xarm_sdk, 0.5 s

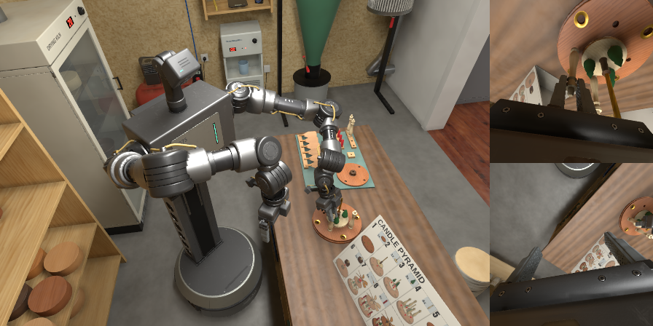R 520 -44 421, 0 0 -100, -26 97 0, 110. L 556 289 125, 34 -1 -94, 2 100 0, 18. Base. Camera 867 -446 1219, -53 47 -71, 72 69 -8
right.set_servo_cartesian([520.0, -44.5, 421.4, 180.0, 0.0, -165.2])
right.set_gripper_position(850)
left.set_servo_cartesian([556.4, 288.7, 124.9, -179.7, 19.9, 179.1])
left.set_gripper_position(136)
base.move(0.0, 0.0, 0.0)

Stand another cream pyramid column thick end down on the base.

right.set_servo_cartesian([520.1, -44.4, 421.3, 180.0, 0.0, -165.2])
left.set_servo_cartesian([556.2, 288.0, 127.7, -180.2, 20.1, 179.4])
left.set_gripper_position(221)
